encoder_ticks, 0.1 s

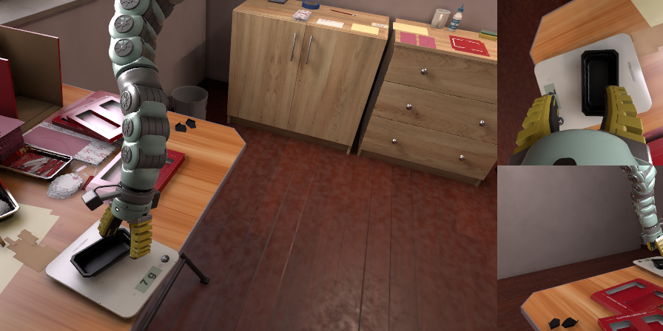R joints -119 -5 26 14 36 -15 -103, 468 252 831, 36 22 -90, 49 -87 -2, 62. Torso joints 801. Camera 489 740 1403, -39 -67 -63, -89 44 9
689,1994,2342,2206,2455,1872,875,62,801

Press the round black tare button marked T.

663,1994,2331,2219,2413,1875,871,26,801
